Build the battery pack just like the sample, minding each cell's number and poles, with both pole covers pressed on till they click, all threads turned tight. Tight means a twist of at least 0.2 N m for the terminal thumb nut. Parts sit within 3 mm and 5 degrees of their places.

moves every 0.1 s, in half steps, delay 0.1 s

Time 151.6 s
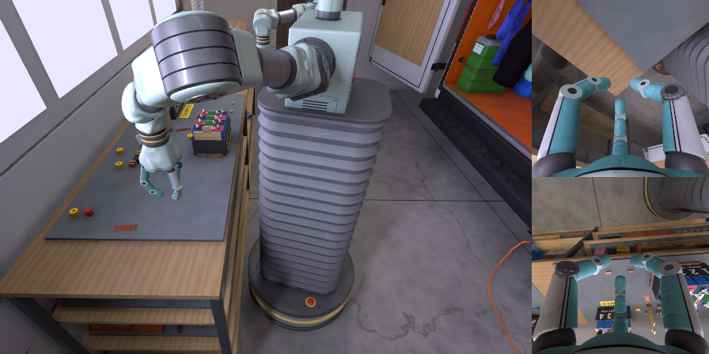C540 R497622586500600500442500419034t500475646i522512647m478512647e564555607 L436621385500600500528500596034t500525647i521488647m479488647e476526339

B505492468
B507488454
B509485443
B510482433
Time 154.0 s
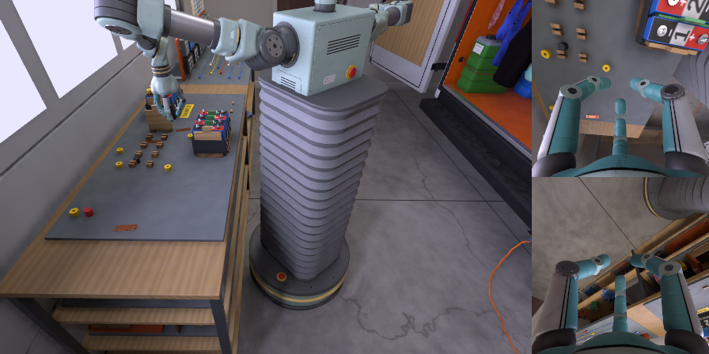C540 R578622617500600500406500467034t500475646i522512647m478512647e644555596 L412621488500600500578500562034t500525647i521488647m479488647e418526427

L487496487503488500500
L481494485504484501500
L478496483504482501500
L476496479504478501500
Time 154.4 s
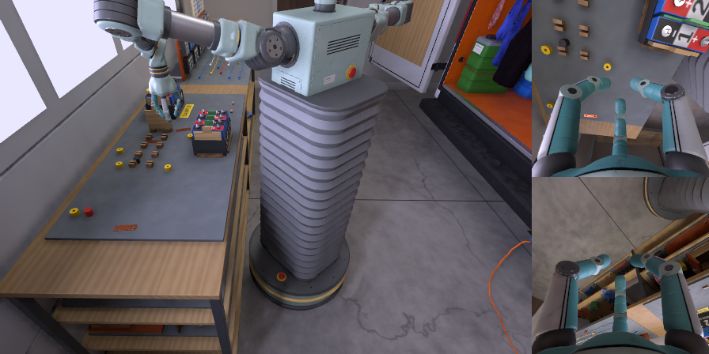C540 R578622617500600500406500467034t500475646i522512647m478512647e644555596 L410621486500600501574499567034t500525647i521488647m479488647e419528424

L473498476506474499500e509524466
L471500475507470498500e510532462
L471502475507466498500e509540459
L471506475508464496500e509544459
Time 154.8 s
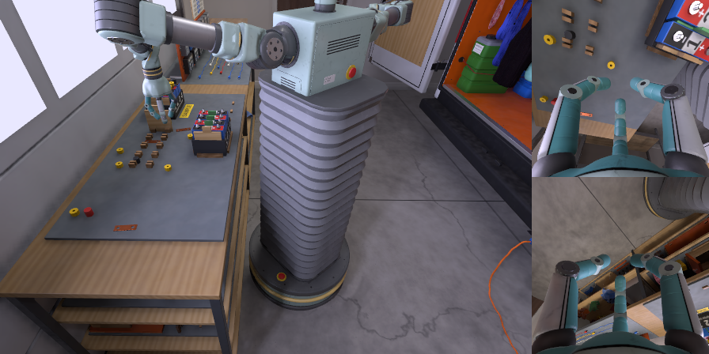C540 R578622617500600500406500467034t500475646i522512647m478512647e644556596 L405621483500600504564496577034t500525647i521488647m479488647e421532418

L473510476509462495500e509552459
L475514480511462493500e509556463
L477518487512462492500e505564471
L481522495511462489500e502568478
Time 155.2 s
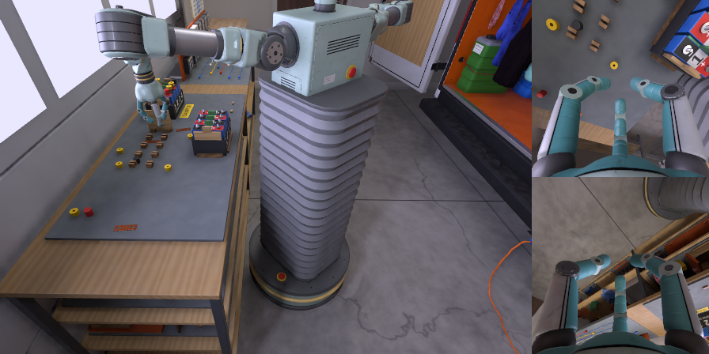C540 R578622617500600500406500467034t500475646i522512647m478512647e644555596 L401623480502599510546490588034t500525647i521488647m479488647e423540411

L485526503511464486500e501578480
L487528513510466485500e496580489
L490530523511468483500e490582500
L493530535511470483500
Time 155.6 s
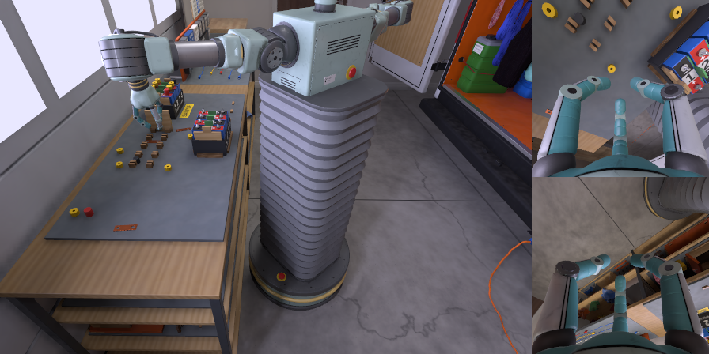C540 R578622617500600500406500467034t500475646i522512647m478512647e644555596 L398627481507598517527482595034t500525647i521488647m479488647e422552409

L497530546509472482500e483582522
L498526557509476482500e478576534
L501520567506478482500e474572549
L500516577505482484500e470562560
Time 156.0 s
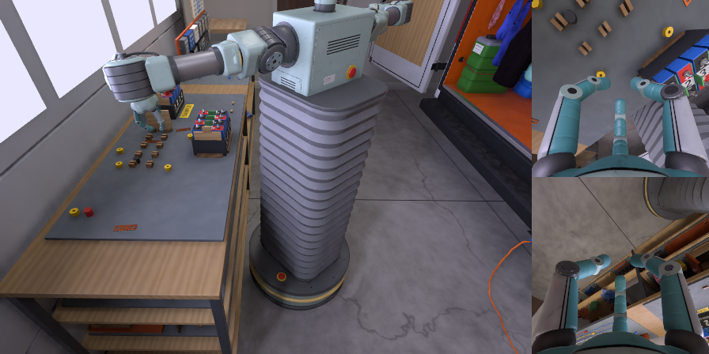C540 R578622617500600500406500467034t500475646i522512647m478512647e644555596 L397632488513596524510475596034t500525647i521488647m479488647e420563413

L503508584502486484500e468556569
L502502588501488486500e466544578
L502496594500492487500e466534585
L500496600496494492500e464526597
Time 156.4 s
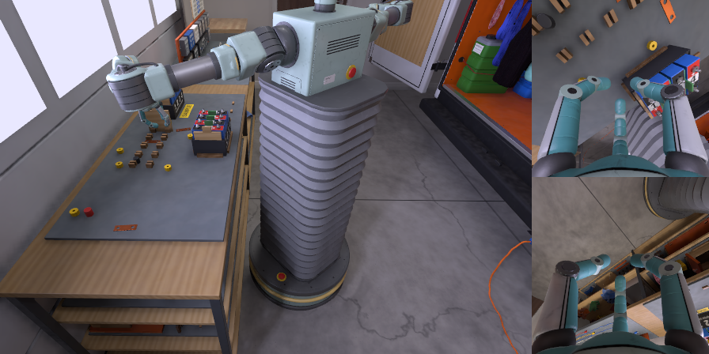C540 R578622617500600500406500467034t500475646i522512647m478512647e644555596 L397634501520594526500473596034t500525647i521488647m479488647e415571424

L500496607492498494500e463518611
L500494612488502498500e464510627
L500486612485504503500e467500635
L497476610483504509500e473486634
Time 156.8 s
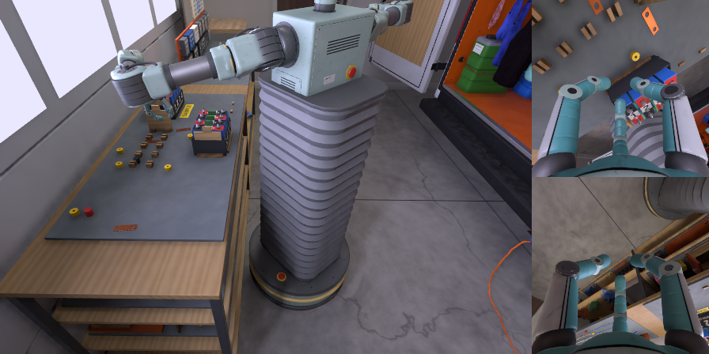C540 R578622617500600500406500467034t500475646i522512647m478512647e645555596 L397634518523595523498477597034t500525647i521488647m479488647e409573442

L496466602483504512500e479476633
L495458593482504514500e486464624
L494452585483502515500e492458616
L493448576484502518500e498454606
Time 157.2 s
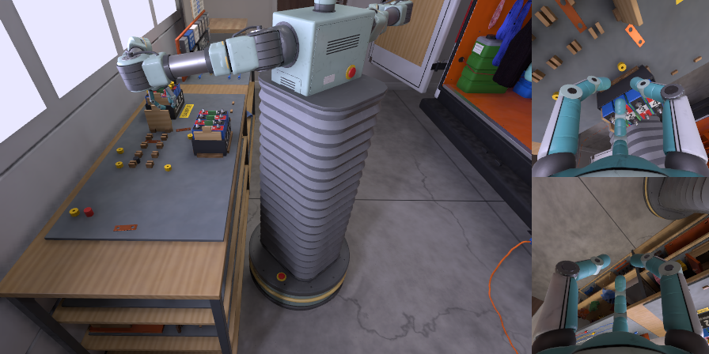C540 R578622617500600500406500467034t500475646i522512647m478512647e645555596 L396629536518598511501488599034t500525647i521488647m479488647e406569462

L492446568485500519500e502448594
L491446559488500518500
L492448549491498518500
L492452539492498517500
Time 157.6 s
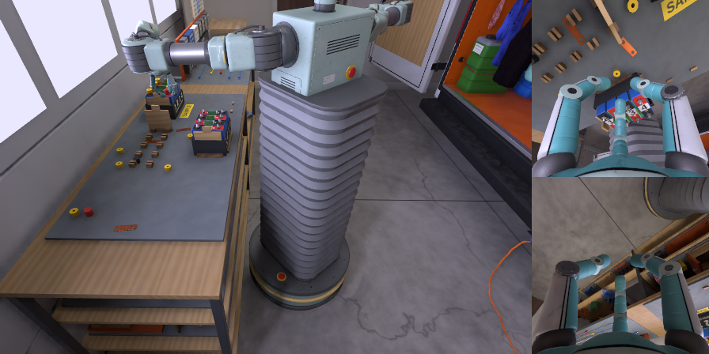C540 R578622617500600500406500467034t500475646i522512647m478512647e645556596 L395622545509599505502495600034t500525647i521488647m479488647e407561475

L494458531493498515500
L495466522494500511500
L497476513497500508500
hold
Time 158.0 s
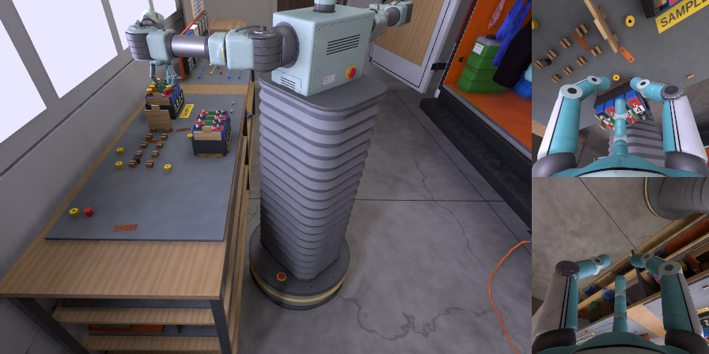C540 R578622617500600500406500467034t500475646i522512647m478512647e645556596 L393615551501600501502499600034t500525647i521488647m479488647e408556481

hold
L498496499499500502500
hold
hold
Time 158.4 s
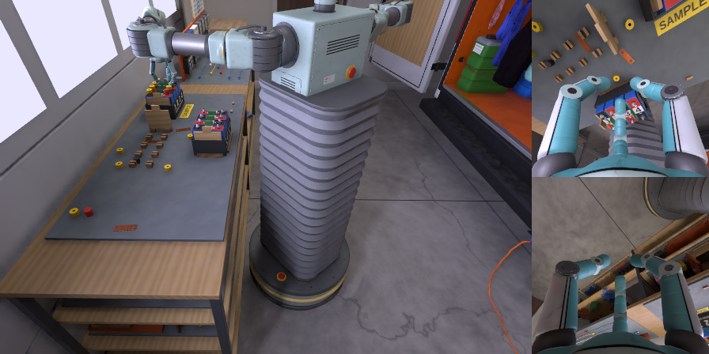C540 R578622617500600500406500467034t500475646i522512647m478512647e645556596 L393614551500600500502500600034t500525647i521488647m479488647e408556482

hold
L487510497
L470524496
L446546498
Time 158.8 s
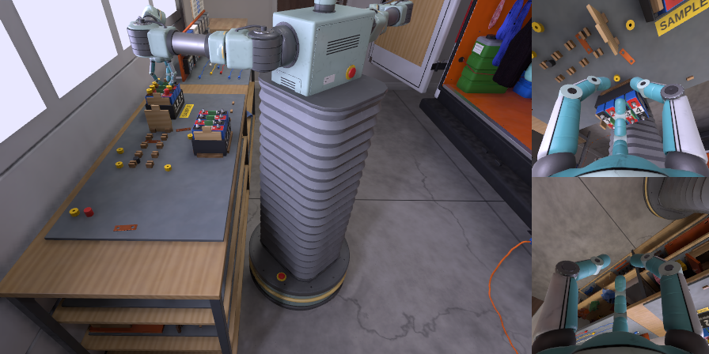C540 R578622617500600500406500467034t500475646i522512647m478512647e645556596 L391616551500600500502500600034t500525647i521488647m479488647e408556483

L427560499
L417572498
L418572497
L434564496
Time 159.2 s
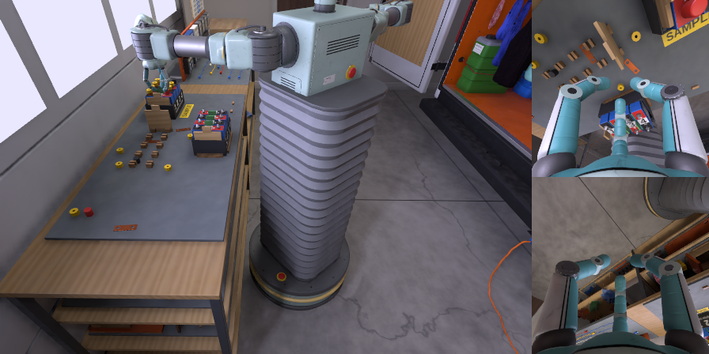C540 R578622617500600500406500467034t500475646i522512647m478512647e645556596 L381625552500600499502501600034t500525647i521488647m479488647e410562488

L452550496
L472534496
L488522496
L497512498
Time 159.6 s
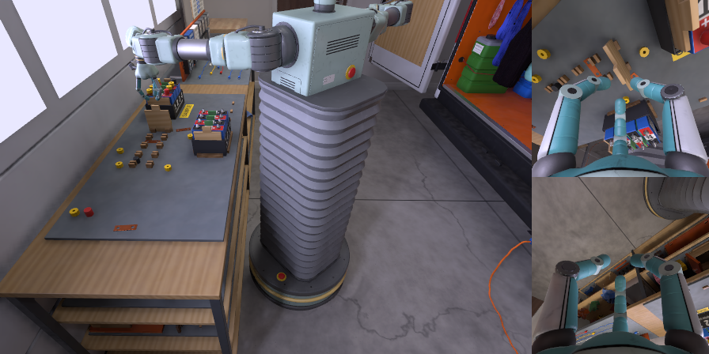C540 R578622617500600500406500467034t500475646i522512647m478512647e645556596 L373633552500600500502500600034t500525647i521488647m479488647e412566493

L501506498
hold
hold
hold
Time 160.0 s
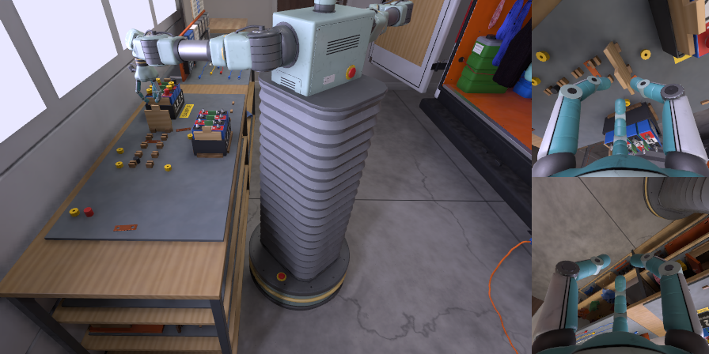C540 R578622617500600500406500467034t500475646i522512647m478512647e645556596 L373635552500600500502500600034t500525647i521488647m479488647e412566493

hold
L502516494
L501532493
L502548491
L502548494
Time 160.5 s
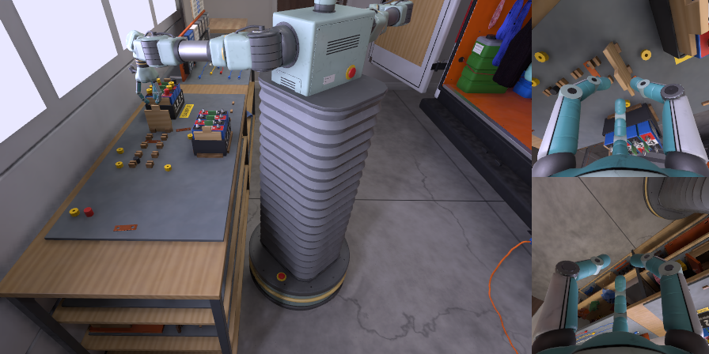C540 R578622617500600500406500467034t500475646i522512647m478512647e645556596 L373638551500600500502500600034t500525647i521488647m479488647e412569493

L501534496
L501518496
hold
hold
